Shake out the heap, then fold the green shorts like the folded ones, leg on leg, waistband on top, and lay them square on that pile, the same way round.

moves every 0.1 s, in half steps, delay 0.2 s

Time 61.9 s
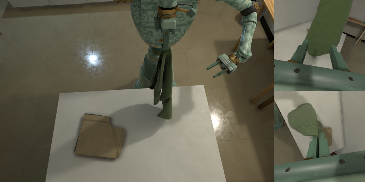C564 R525649371501594465501465406003e463608427 L599731391412515455455500589050e665700483

hold
hold
hold
hold
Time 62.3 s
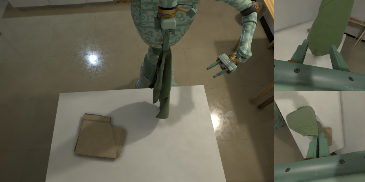C564 R525649371501594465501465406003e463608427 L599731391412515455455500589050e665700483

hold
hold
hold
hold
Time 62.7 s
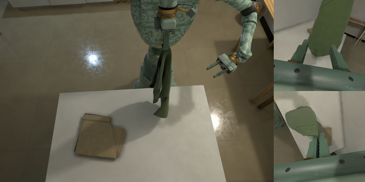C564 R525649371501594465501465406003e463608427 L599731391412515455455500589050e665700483

hold
hold
hold
hold
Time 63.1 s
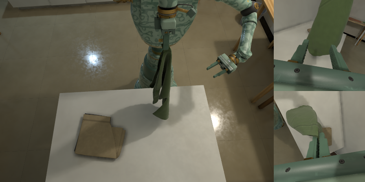C564 R525649371501594465501465406003e463608427 L599731391412515455455500589050e665700483

hold
hold
hold
hold
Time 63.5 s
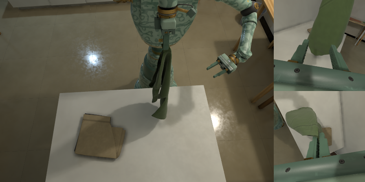C564 R525649371501594465501465406003e463608427 L599731391412515455455500589050e665700483

hold
hold
hold
hold
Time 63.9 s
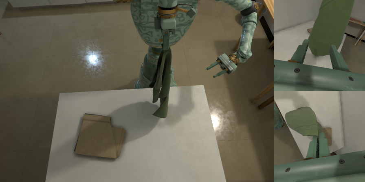C564 R525649371501594465501465406003e463608427 L599731391412515455455500589050e665700483

hold
hold
hold
hold
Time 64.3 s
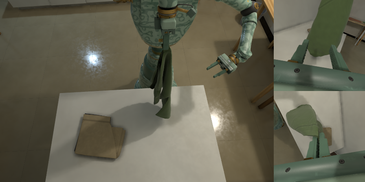C564 R525649371501594465501465406003e463608427 L599731391412515455455500589050e665700483

hold
hold
hold
hold
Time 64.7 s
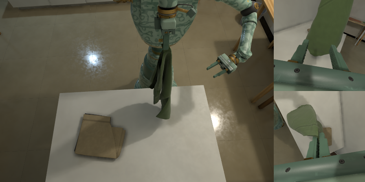C564 R525649371501594465501465406003e463608427 L599731391412515455455500589050e665700483

hold
hold
hold
hold
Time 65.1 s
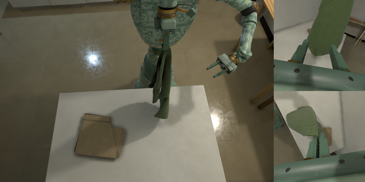C564 R525649371501594465501465406003e463608427 L599731391412515455455500589050e665700483

hold
hold
hold
hold
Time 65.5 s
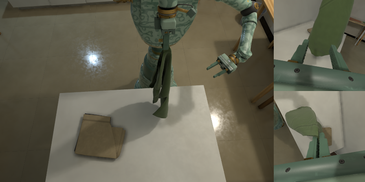C564 R525649371501594465501465406003e463608427 L599731391412515455455500589050e665700483

hold
hold
hold
hold
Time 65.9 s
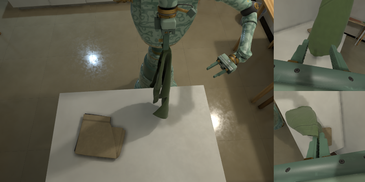C564 R525649371501594465501465406003e463608427 L599731391412515455455500589050e665700483

hold
hold
hold
hold
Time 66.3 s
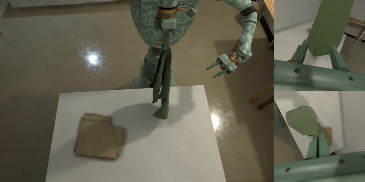C564 R525649371501594465501465406003e463608427 L599731391412515455455500589050e665700483

hold
hold
hold
hold
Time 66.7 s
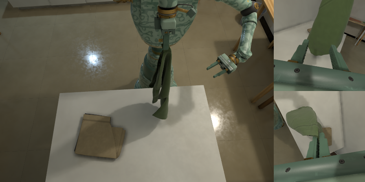C564 R525649371501594465501465406003e463608427 L599731391412515455455500589050e665700483

hold
hold
hold
hold
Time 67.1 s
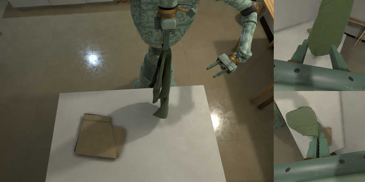C564 R525649371501594465501465406003e463608427 L599731391412515455455500589050e665700483

hold
hold
hold
hold
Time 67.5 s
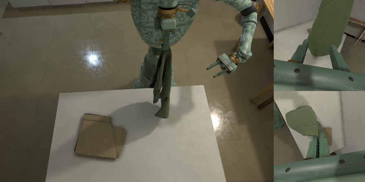C564 R525649371501594465501465406003e463608427 L599731391412515455455500589050e665700483

hold
hold
hold
hold
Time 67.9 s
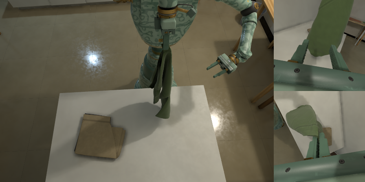C564 R525649371501594465501465406003e463608427 L599731391412515455455500589050e665700483

hold
hold
hold
hold
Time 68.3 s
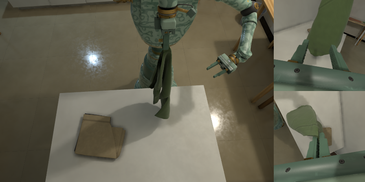C564 R525649371501594465501465406003e463608427 L599731391412515455455500589050e665700483

hold
hold
hold
hold
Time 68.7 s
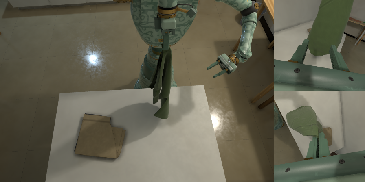C564 R525649371501594465501465406003e463608427 L599731391412515455455500589050e665700483

hold
hold
hold
hold
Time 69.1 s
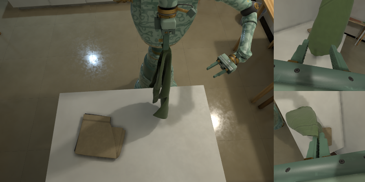C564 R525649371501594465501465406003e463608427 L599731391412515455455500589050e665700483

hold
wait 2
R500498500500504500500
R500496500501510497500
R499496503502516496500
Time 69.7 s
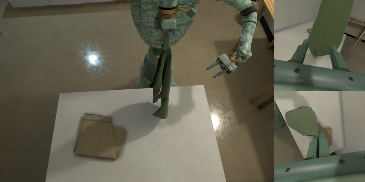C564 R525649371501594465500465406003e463608427 L599731391412515455455500589050e665700483

R499494503503520493500
R499494503502526492500
R499494503503534491500
R499494503503536491500
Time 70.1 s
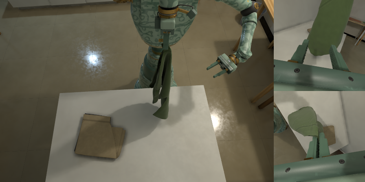C564 R525649371500594467488467406003e464607428 L599731391412515455455500589050e665700483

R501492502505536489500
R501492502504538488500e511496502
R499492503502538489500e507500500
R499494503503536491500e507502500
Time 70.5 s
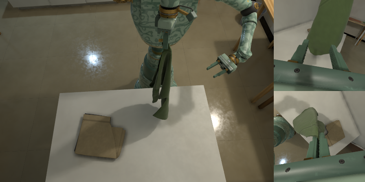C564 R525648371499595469462471412003e467605430 L599731391412515455455500589050e665700483

R499494503505536489500e507504495
R501494502504538488500
R501496502502538489500e502506492
R499494503503536491500
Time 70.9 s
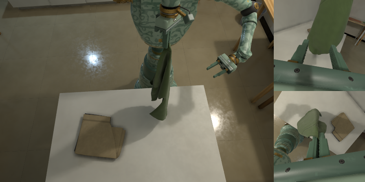C564 R525647371498596473438477425003e468605429 L599731391412515455455500589050e665701483

R499494503505536489500e500510490
R499494503505536489500
R500496500504538488500e498510490
R501494502502538489500e499510491
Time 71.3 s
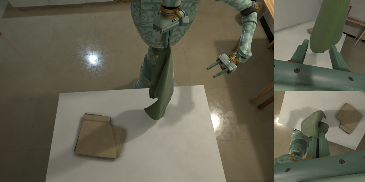C564 R525647372498597476418485444003e469606428 L599731391412515455455500589050e665700483

R499496503502536489500e498510490
R499496503503536491500
R499496503503538491500e501502497
R501496502500538490500 L499500503
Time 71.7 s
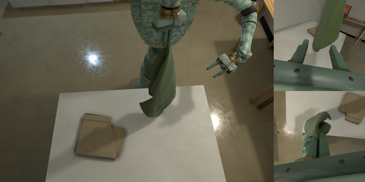C564 R525646372499598478407491465003e469608426 L599731391412515455455500589050e665701483

R500496500499538491500e500500500
R498496501500538493500e499504496
R499496503500536493500
R499496503500536490500e500500500
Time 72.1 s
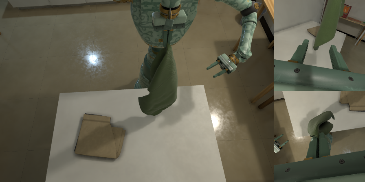C564 R525646372500598479400499495003e469608426 L599731392412515455455500589050e665701483

R501496502499538491500e499504498
R498496501499538491500
R500496500500538493500
R499496503500538493500e502500499
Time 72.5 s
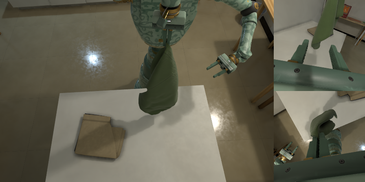C564 R526645372500598479403505522003e469609426 L599731392412515455455500589050e665701483

R501494502499538491500
R498496501499538491500
R498496501499538491500e501498502
R499496503500536493500
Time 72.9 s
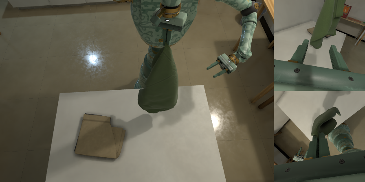C564 R526645372500598479413510548003e469608426 L599731392412515455455500589050e665700483

R498496501500536493500
R500496500499538491500
R501498502499538491500
R499498503500532493500
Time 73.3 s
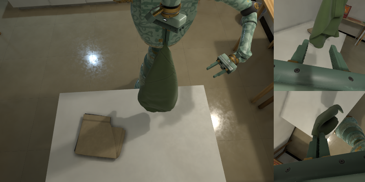C564 R525645372500598479429514569003e470607427 L599731392412515455455500589050e665701483

R499498503501524494500
R498498501499516496500
R500498500499512498500
hold
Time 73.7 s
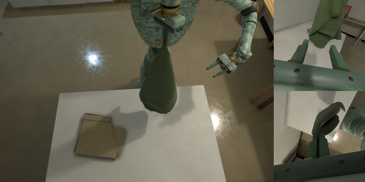C564 R525645372500598479446517583003e471606428 L599731392412515455455500589050e665701483

R499498503500502500500
hold
R498496501
hold
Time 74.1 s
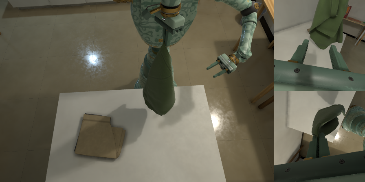C564 R525645372500598479450518585003e471605429 L599731392412515455455500589050e665701483

hold
hold
hold
hold
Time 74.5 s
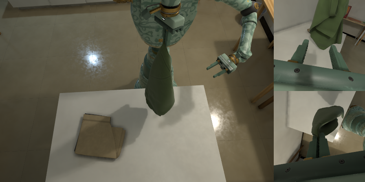C564 R525645372500598479450518585003e471605429 L599731392412515455455500589050e665701483

hold
hold
hold
hold
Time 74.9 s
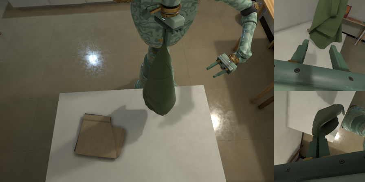C564 R525645372500598479450518584003e471605429 L599731392412515455455500589050e665701483

hold
hold
hold
hold
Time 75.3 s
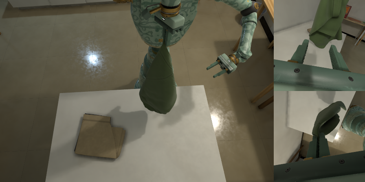C564 R525645372500598479450518584003e471605429 L599731392412515455455500589050e665701483

hold
hold
hold
hold
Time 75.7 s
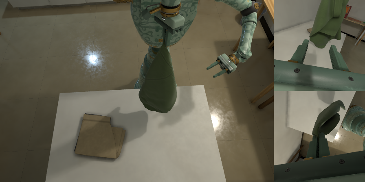C564 R525645372500598479450518584003e471605429 L599731392412515455455500589050e665701483

hold
hold
hold
hold
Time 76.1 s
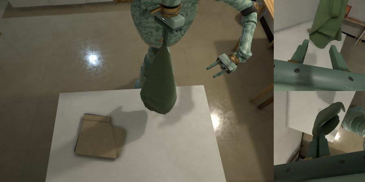C564 R525645372500598479450518584003e471605429 L599731392412515455455500589050e665701483

hold
hold
hold
hold
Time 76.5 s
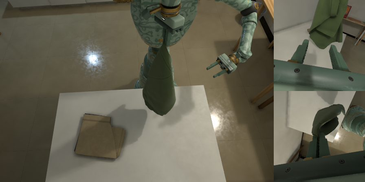C564 R525645372500598479450518584003e471605429 L599731392412515455455500589050e665701483

hold
hold
hold
hold
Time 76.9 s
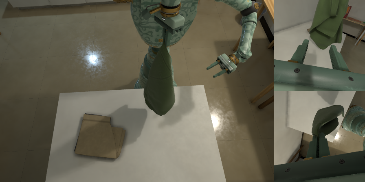C564 R525645372500598479450518584003e471605429 L599731392412515455455500589050e665701483

hold
hold
hold
hold
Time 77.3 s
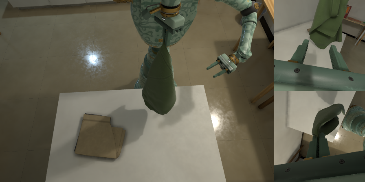C564 R525645372500598479450518584003e471605429 L599731392412515455455500589050e665701483

hold
hold
hold
hold
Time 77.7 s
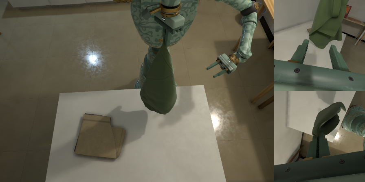C564 R525645372500598479450518584003e471605429 L599731392412515455455500589050e665701483

hold
hold
hold
hold
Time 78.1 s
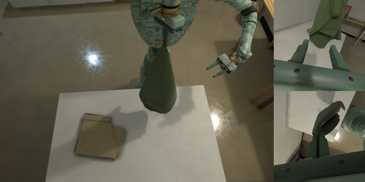C564 R525645372500598479450518584003e471605429 L599731392412515455455500589050e665701483

hold
hold
hold
hold
